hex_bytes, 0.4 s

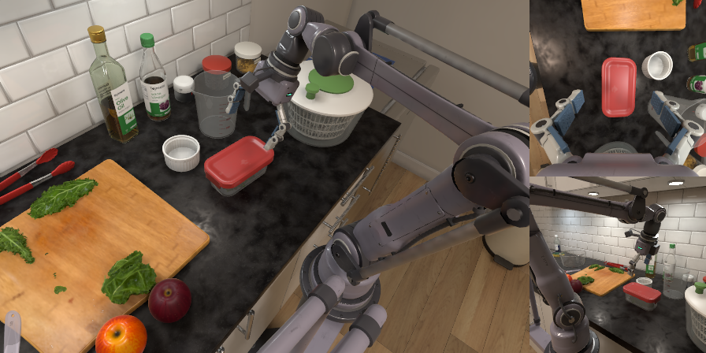R 13 482 555, -35 93 -13, -71 -17 69, 106. Camera 656, 7 75 66, 100 -10 0

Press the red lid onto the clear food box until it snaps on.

80D7FD7F1800800800000
